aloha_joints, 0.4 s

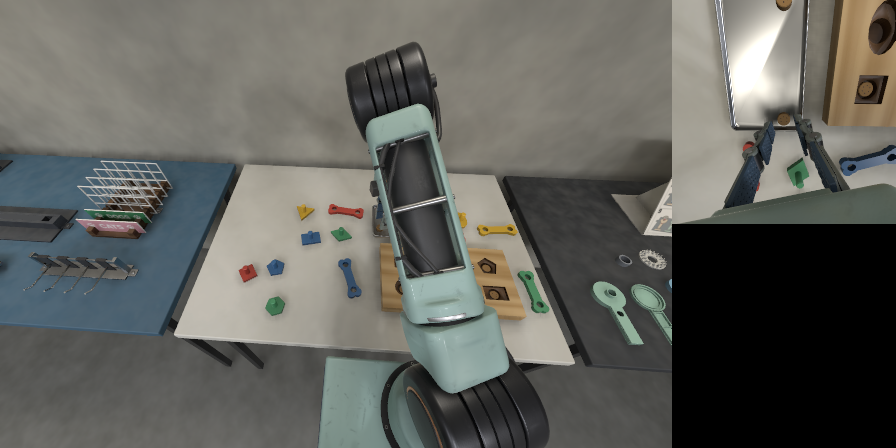R joints -22 53 -26 93 31 41 55, 563 31 61, 0 -1 -100, -96 -28 0, 36. Torso joints 362. Base. Camera -5 141 751, 61 4 -79, 7 -100 0
[-0.380, 0.929, -0.447, 1.631, 0.546, 0.708, 0.956, 0.26, 0.362, 0.000, 0.000, 0.000]

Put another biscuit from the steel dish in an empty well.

[-0.381, 0.931, -0.448, 1.634, 0.554, 0.700, 0.969, 0.26, 0.362, 0.000, 0.000, 0.000]
